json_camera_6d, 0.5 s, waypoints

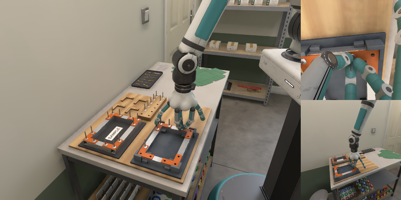R 117 93 839, 3 87 50, 11 49 -86, 2, tips 0 -8 147, 92 -29 145, 7 8 147, -6 7 147, -89 -29 145. Base. Camera 560, -3 -87 -50
{"arm": {"position": [0.117, 0.093, 0.839], "rotation": [0.994, -0.075, 0.078, 0.105, 0.493, -0.864], "gripper": 0.002, "thumb": [0.000, -0.008, 0.147], "index": [0.092, -0.029, 0.145], "middle": [0.007, 0.008, 0.147], "ring": [-0.006, 0.007, 0.147], "little": [-0.089, -0.029, 0.145]}, "base": [0.000, 0.000, 0.000]}

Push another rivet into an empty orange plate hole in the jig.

{"arm": {"position": [0.115, 0.048, 0.817], "rotation": [0.994, -0.075, 0.078, 0.105, 0.493, -0.863], "gripper": 0.013, "thumb": [0.000, -0.014, 0.147], "index": [0.108, -0.035, 0.133], "middle": [0.009, 0.011, 0.147], "ring": [-0.009, 0.012, 0.147], "little": [-0.103, -0.033, 0.137]}, "base": [0.000, 0.000, 0.000]}
